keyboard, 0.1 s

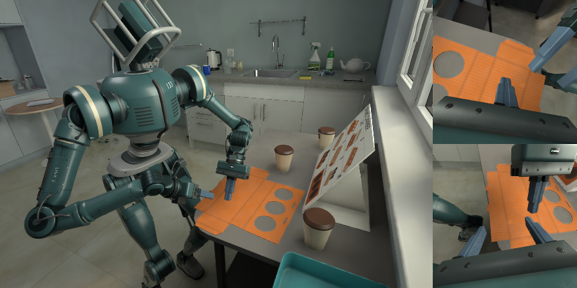R -85 528 679, 59 64 50, 79 -31 -53, 84. L 13 537 674, -24 85 -47, -90 0 44, 0. Base. Camera 589, -2 44 90, 100 5 0

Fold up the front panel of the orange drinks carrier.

R> d1 f8 s1 L> f6
